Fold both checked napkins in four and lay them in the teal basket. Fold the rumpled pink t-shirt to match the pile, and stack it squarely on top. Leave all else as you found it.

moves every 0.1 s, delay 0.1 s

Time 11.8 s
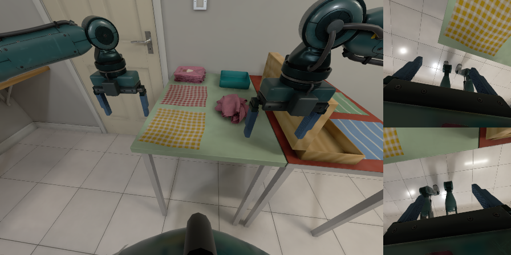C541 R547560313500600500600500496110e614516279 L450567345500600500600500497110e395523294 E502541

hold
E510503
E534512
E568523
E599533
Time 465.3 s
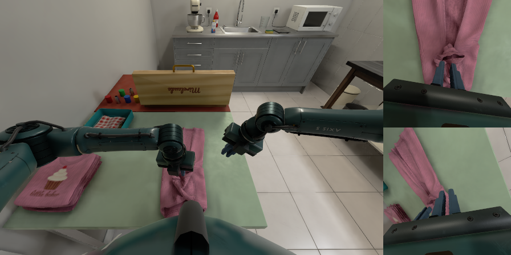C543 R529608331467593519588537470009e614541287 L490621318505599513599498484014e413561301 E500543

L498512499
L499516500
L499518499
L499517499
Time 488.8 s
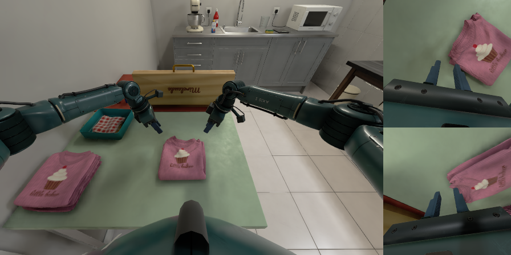C543 R515612368466594510468498405030e583551306 L465612367534594510534498406031e405550300 E500543

R511489487501496498500e516490495 L489489487502504502500
R511489486501496498500e518489493 L489490485502504502500
R511490485502496498500e518493492 L488491484501504502500
R511491485502497498500e517495492 L489491485501504502500
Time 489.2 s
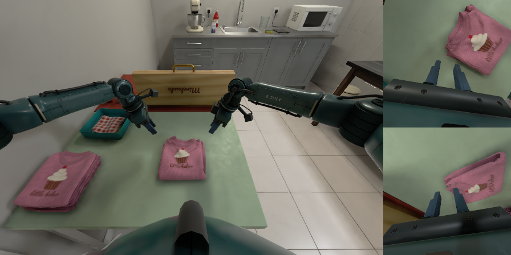C543 R520607362468594510474501403030e590547303 L460607361532594511528501404031e399546296 E500543

R508495490500498499500e510497495 L493494490
R503499496e504498498
hold
hold
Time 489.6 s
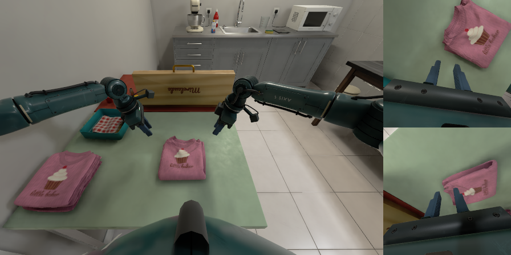C543 R523605359469595510476502403030e595545301 L458606358531595511526502403031e394544293 E500543

hold
hold
R490503484500498501497 L506503484500502499496
R480506468500496502500 L512507468500504498500
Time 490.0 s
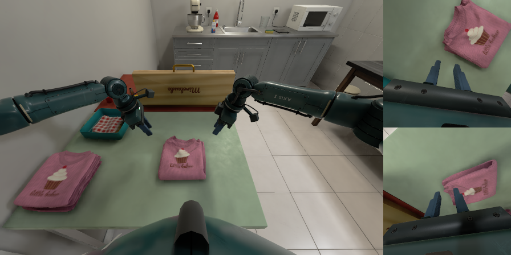C543 R522605358469595509477502403030e595545301 L458605357531595510526502403031e394544293 E500543

R476508460500495503497 L514508461500505497494
R476508463500495503494 L514509463500505497494
R477510465500495503500 L514509465500505497500
R479509467500495503497 L513510467499505497496
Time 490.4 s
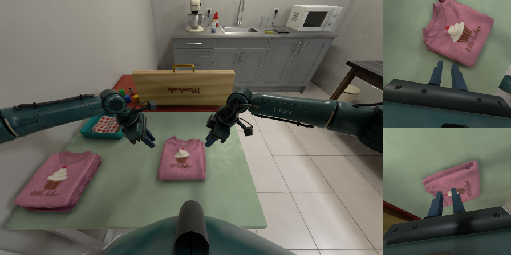C543 R513609342465593507484501401021e597547300 L464609341535593508519502402021e389546288 E500543

R481510470500495503500 L511510470499505497500
R483510473500495503496 L510510472500505497497e494502493
R484510475500495503500 L509510475500505497500
R486510477499495503497 L509510478500505497497
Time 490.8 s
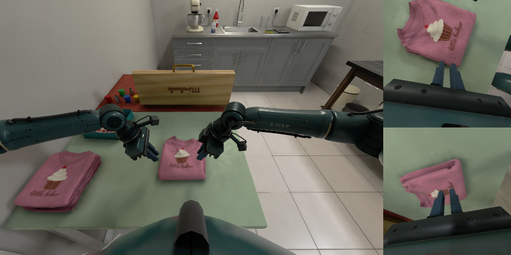C543 R505613330460592505491501400014e597550299 L468613329540592505512501401014e386549284 E500543

R488511482499495503500 L508512482500505497500
R490511486500495503500 L506512485500505497500
R493512490500495503500 L505511490500505497500
R496512493500496502500 L504512493499505498500
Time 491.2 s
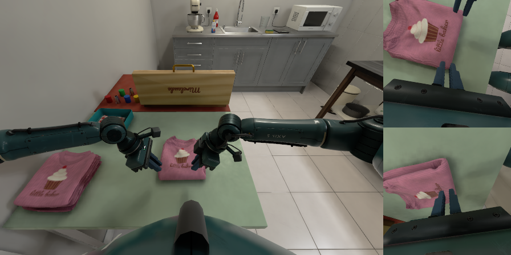C543 R500617322456590501498500400011e596554299 L472618322544590503505501400011e385551282 E500543

R498513496500498501500 L503513497
R499514499500499501503 L502515498500501499503
R499517499e497505500 L501516499
R499518499500500500495 L501517500500500500496
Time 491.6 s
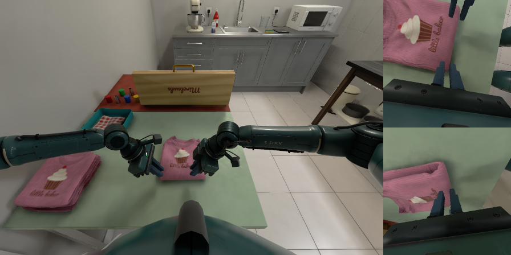C543 R499623321454589499501500400014e595558298 L473624320546589500501500400014e385554282 E500543

R500516500 L501517500
R500515500 L501515499
R500512500 L501512499
R500508500 L501508500
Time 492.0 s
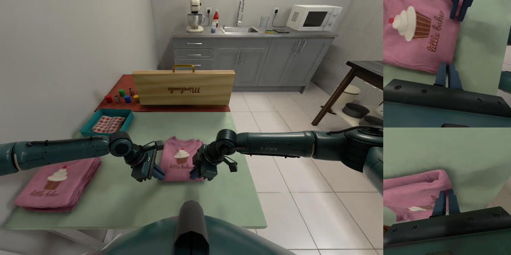C543 R499630321455589499501500400008e594560298 L473631320546589500501500400007e387557283 E500543

L500504500
R500500499 L500500500
R500492499 L500492500
R501484500 L501484500
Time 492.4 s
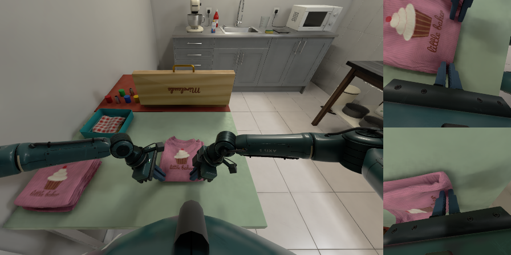C543 R499631320455589500501500400008e594562298 L473632320546589500501500400007e387558283 E500543

R502480501 L502480500
R504480501 L504481500
R510488500 L509488501
R517496500 L514495500e508497510
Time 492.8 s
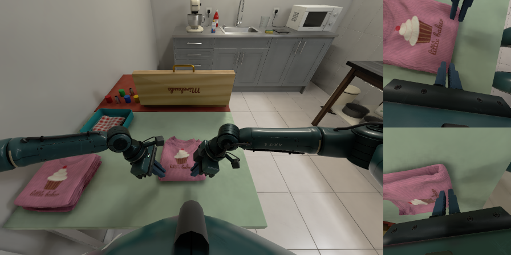C543 R500623321454589500501500400008e596558298 L475624320545589500501500400007e386556283 E500543

R519500499 L517499501
R517500500 L516501500
R510504500 L510505500
R503509500 L505509500
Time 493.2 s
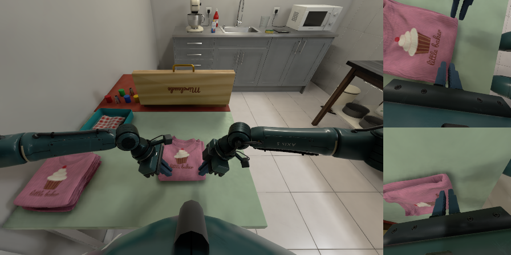C543 R508623321454589500501500400008e601556295 L481623320545589500501500400007e390555287 E500543

R500515500 L502514500
R500518500 L502517500
R501516500 L501516500
R500512500 L501512500
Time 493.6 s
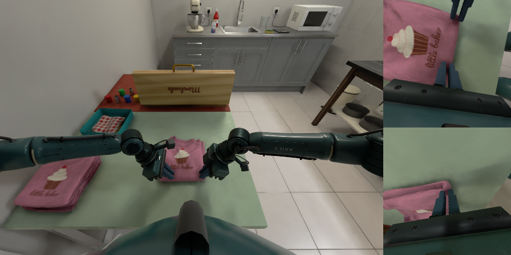C543 R508629320454589499501500400008e601559294 L482629320545589500501500400007e392558288 E500543

L500507500
L500502500
R500495501 L499496500
R500489502 L499490501
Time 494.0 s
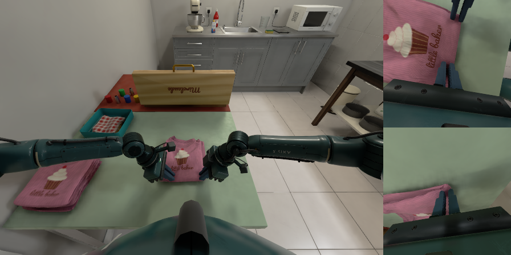C543 R508631321455589499501500400008e601561294 L482631320545589500501500400007e393560288 E500543

R499483504e501488503 L498483503
R499480505 L497479505
R499481505 L496481506
R499485507500500500507 L495486508500500500508
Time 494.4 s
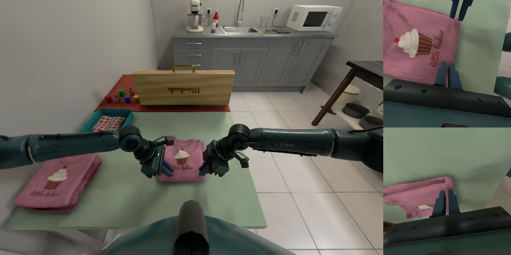C543 R508624322455589500501500400008e601557295 L481625321545589500501500400007e392557288 E500543

R498492513 L494492514
R497498520500500500514 L493497520500500500513
R496500527 L492500526
R497500530500500500508 L492500529500500500507
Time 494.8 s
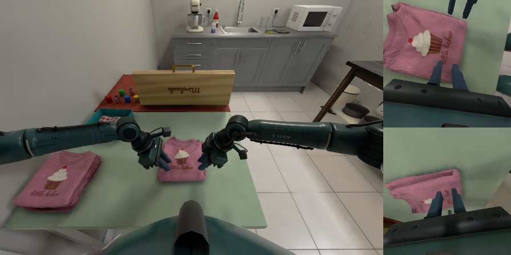C543 R507621329455589500501500400022e599556296 L478622328545589500501500400023e391555288 E500543

R497500526 L492500526
R497500520 L494501520
R499502512 L497502512e504498504
R500504505 L499504505
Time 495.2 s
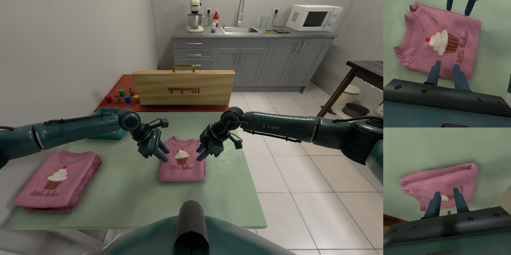C543 R505621339455589500501500400030e594556300 L476622338546589500501500400030e394556290 E500543

R500507502 L500506502
R500510501 L500509501
R500513501 L500512501
R500514501 L500514501
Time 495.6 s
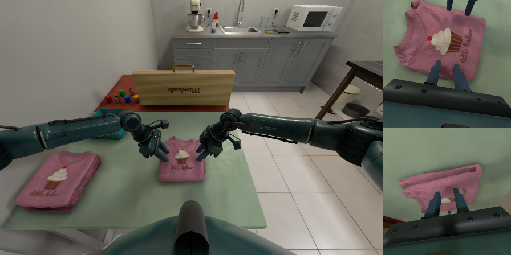C543 R505625340455589500501500400030e593558300 L476625339545589501501500400030e395556291 E500543

R500515500 L500516500
R500516500 L500516501
R500511500 L500511500
hold
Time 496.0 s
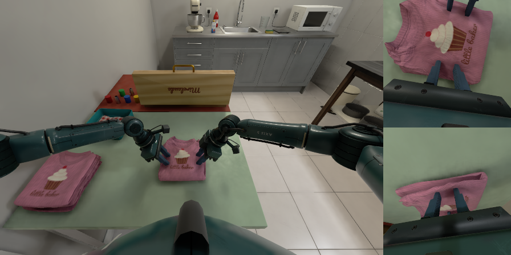C543 R505631340455589500501500400030e591561299 L476631340546589500501500400030e397559291 E500543

hold
hold
R501501500 L500501499
R500501498 L500502498
R500501497 L500502497
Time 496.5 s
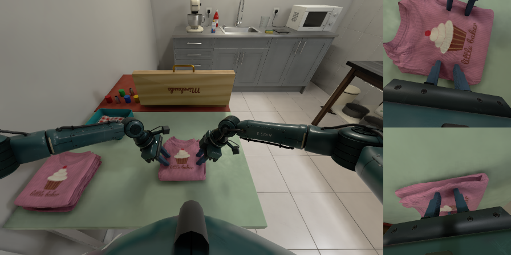C543 R505631340455589500501500400030e591561299 L476632339546589501501500400030e397560291 E500543

R500501496 L500501496
R500501495 L500501495
R500501494 L500501494
R500500494 L500501493
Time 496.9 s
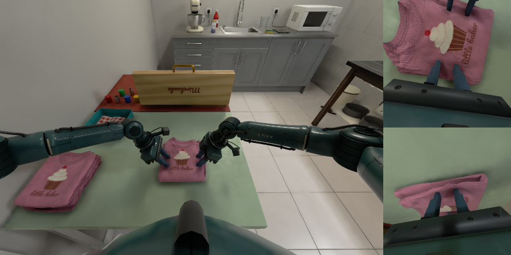C543 R505631338455589500501500400030e592561299 L476632338545589501501500400030e396560291 E500543

R500500493 L500501493
R500500492 L500501492
R500500492 L500501491
R500501491 L500501490
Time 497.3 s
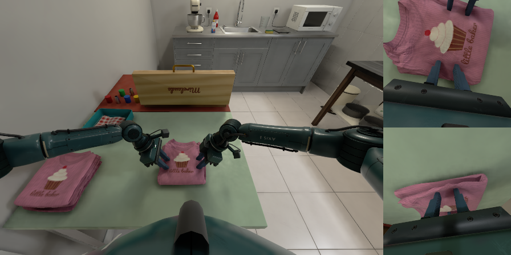C543 R505631335455589500501500400030e593561298 L476632335545589501501500400030e395560289 E500543

R500501491 L500501490
R500500493 L500501493
hold
hold
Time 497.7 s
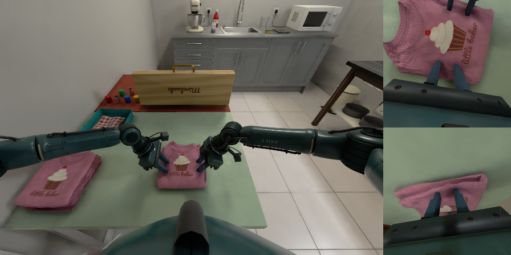C543 R505631332455589500501500400030e595561298 L476632332545589501501500400030e393560288 E500543

hold
hold
R499500490 L501501489
R499501480 L501501479e492497494
R500501475e509497496 L500501474e491496493
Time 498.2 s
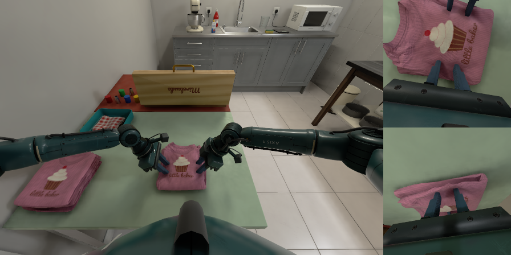C543 R505631329455589500501500400030e595561297 L476632329545589501501500400030e392559287 E500543

R500500475 L500501475
R500500477 L500501476
R500500478 L501501477
R500501478 L501501477
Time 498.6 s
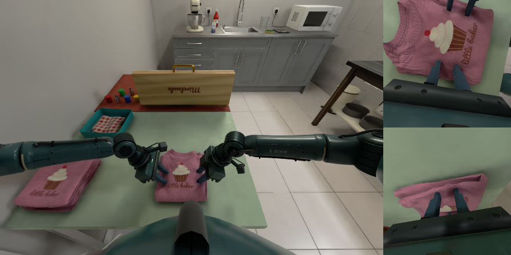C543 R505631319454589500501500400030e599560295 L476632319545589501501500400030e388558284 E500543

R500501479 L501501478
R500500481 L500501479
R500500481 L500501480
R500500482 L500501481
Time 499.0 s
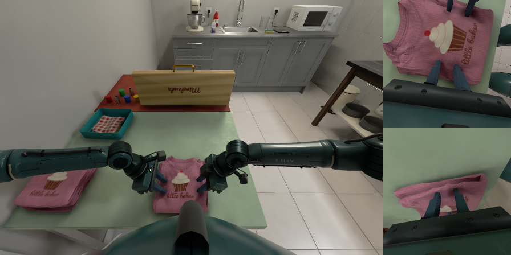C543 R505631310454589500501500400030e601561293 L476632310545589501501500400030e386558281 E500543

R500501483 L500501482
R500501484 L500501483
R500500485 L501501484
R500500486 L500501486
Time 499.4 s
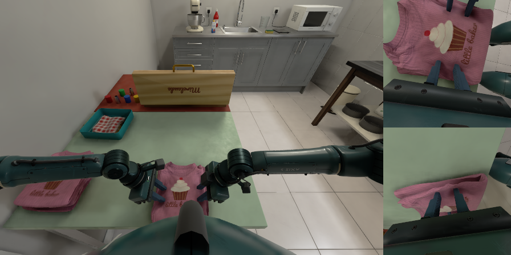C543 R506631303454589500501500400030e603562292 L476632303546589501501500400030e384559278 E500543

R500500487 L500501487
R500500488e501500499 L500501487e498499498
R500500489e500499500 L500501487
R500501491 L500501489
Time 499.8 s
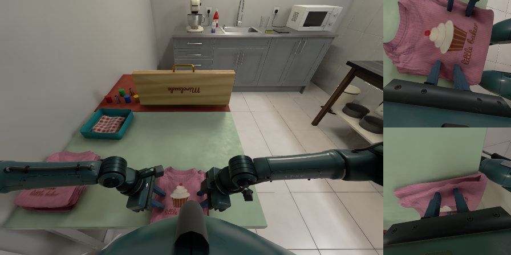C543 R506631298454589499501500400030e604563290 L476632297545589501501500400030e382559277 E500543

R500501490 L500501490
R500500491 L500501491
R500500493 L500501492
R500500494 L500501493
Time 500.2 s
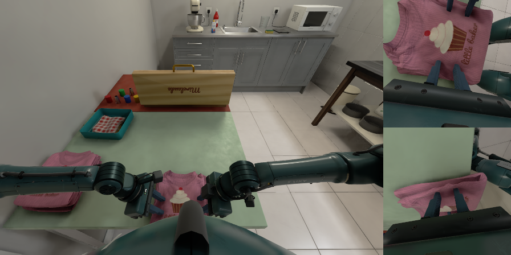C543 R506631294454589499501500400030e604564290 L476632294546589501501500400030e382559275 E500543

R500501495 L500501494
R499501495 L500501495
R499500496 L500501496
L500501497
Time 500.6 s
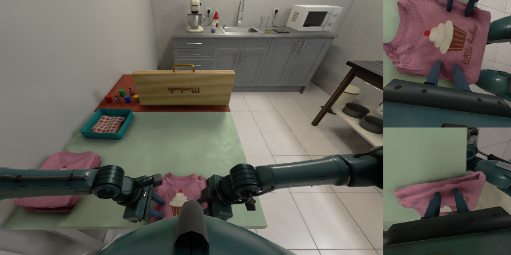C543 R506631292454589499501500400030e605564289 L476632291546589501501500400030e381560274 E500543

R500500499
hold
R500499500 L500499499
R500496500 L500496499
R501492500 L500492500
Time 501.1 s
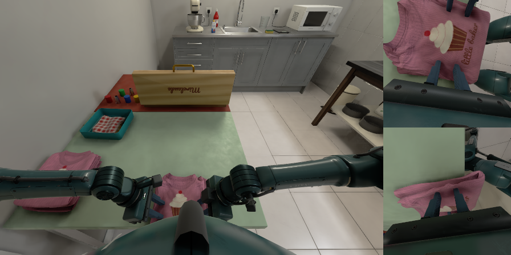C543 R506631291454589499501500400030e605565289 L476631291545589500501500400030e381560274 E500543

R501486500 L500487500
R501481501 L499481501
R502476501 L499476501
R505474502 L499474502501500500503
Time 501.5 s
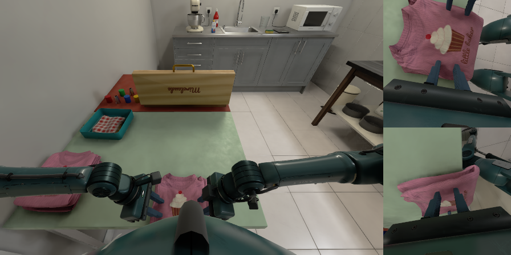C543 R506626291454589499501500400030e606562289 L476626291545589500501500400030e380557274 E500543

R514478506500500497500 L501478508503499502500
R525484511500500495500e514477494 L503485515505499504505
R532487514500500494500 L505489518505499505500
R533488515500500493500 L505489519506498506500
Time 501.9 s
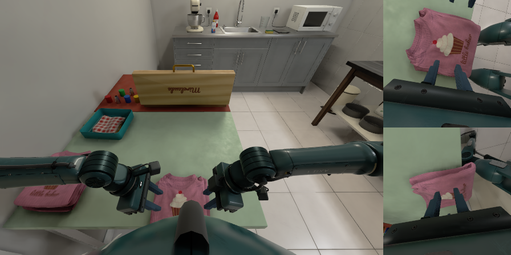C543 R512617294458591499501500400030e610554288 L476617294543590504502504400036e380554275 E500543

R532488515500500493500 L505489518507498506500
R532488515500500493500 L505489518506498505505
R532488515500500493500 L504489519506499505500e513492516
R532488515500500494500 L504489518506499505503
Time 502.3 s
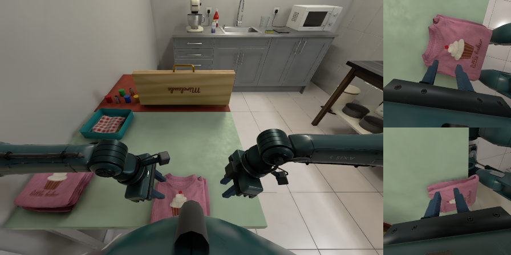C543 R526611300467594500501500400030e617547283 L478613302535593513504513401041e385552282 E500543

R533488515500500494500 L504489518507498506500
R533488515500500493500 L505489518507498505503
R532488514500500493500 L505490518506499505500
R531488515500500493500 L504490519506499505503
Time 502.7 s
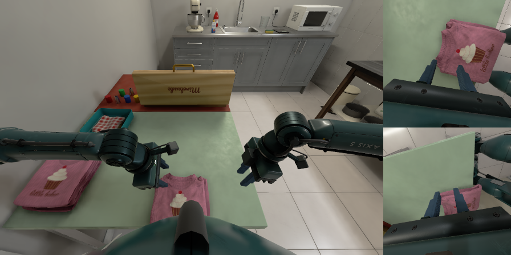C543 R539606307476597500501500400030e622542277 L480608309527593523504523403047e390549289 E500543

R532488515500500493500e506490491 L504489518506498506500
R531489513500500494500e505489492 L504489517506498505500
R519493508500500496500e503494494 L503493511504499503500
R507497503
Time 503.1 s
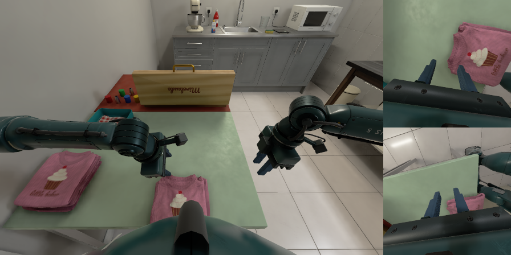C543 R553601313485599500501500400030e625538272 L482603317519593531504531405050e396546294 E500543

hold
hold
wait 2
R499501500
hold
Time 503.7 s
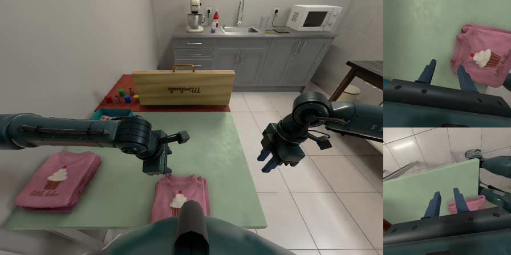C543 R555600314486599500501500400030e625538272 L482603318518593533504533406050e397546295 E500543

hold
hold
B497500500
B489499500
B478498500
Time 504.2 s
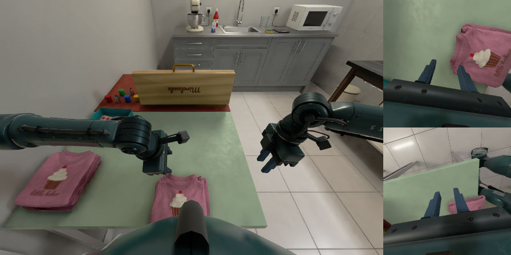C544 R554600314486599500501500400030e625538272 L482603318518593533504532405050e397546295 E500543

B466498500
B455497500
B447497500
B441496500
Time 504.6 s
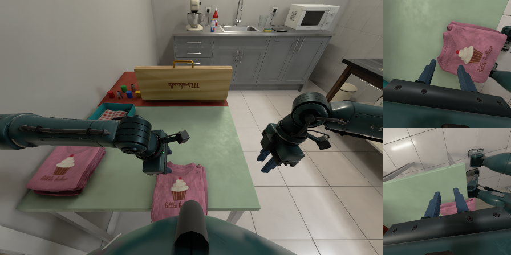C543 R554600314486599500501500400030e625538274 L482603318519593533504532405050e396546297 E500543

B436496501
B433496501
B432496500
B434496500
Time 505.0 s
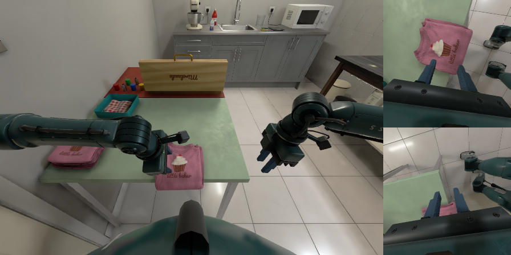C543 R554600314486599500501500400030e625538276 L482603318518593533504532406050e396546298 E500543

B439496500
B446496500
B453496500
B462497500
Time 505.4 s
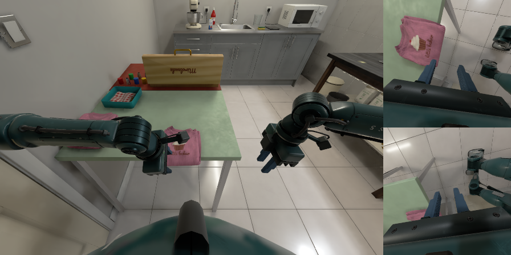C543 R554600314486599500501500400030e625538275 L482603318518593533504533406050e396546297 E500543

B472498500
B484499500
hold
hold
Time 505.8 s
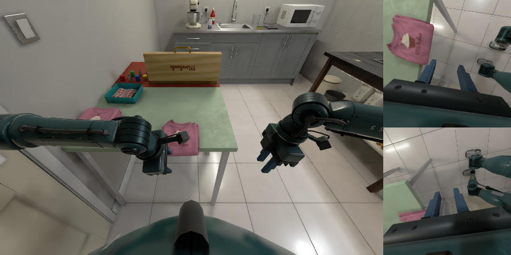C543 R554600314486599500501500400030e625538273 L482603318518593533504533406050e397546295 E500543

hold
hold
hold
hold
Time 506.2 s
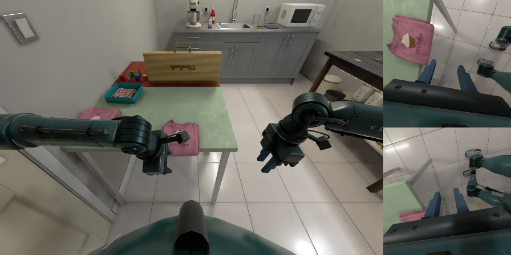C543 R554600314486599500501500400030e625538272 L482603318518593533504533406050e397546295 E500543

hold
L502505503505499502503
L505510507510498505507
L507512508512497506500
L507511509512497506503
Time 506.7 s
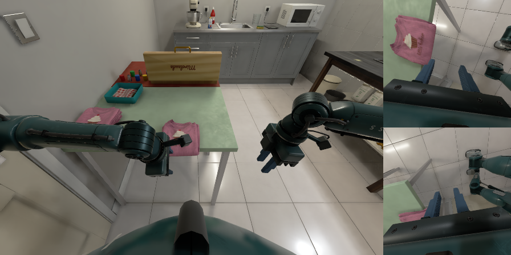C543 R554600314486599500501500400030e625538272 L483605319515591539504539408057e399548296 E500543

L505511508512497506500
L505512508512497506503
L505512508512497505500
L505512508512497505504
